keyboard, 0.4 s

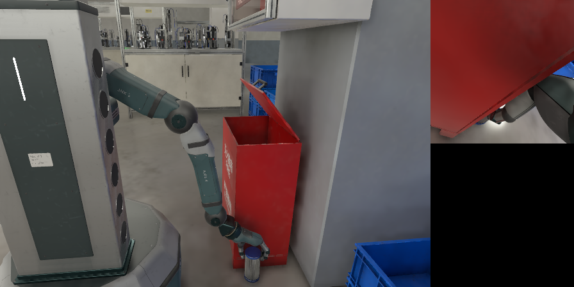R 139 732 752, 12 99 7, 99 -11 -11, 54, tips 15 12 125, 21 81 125, 4 81 125. Camera 838, 0 36 93, 100 0 0

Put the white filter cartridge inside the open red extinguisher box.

> a1 r8 s3 x20 thumb 2 28 -7 index -1 -21 -4 middle 0 -12 -2
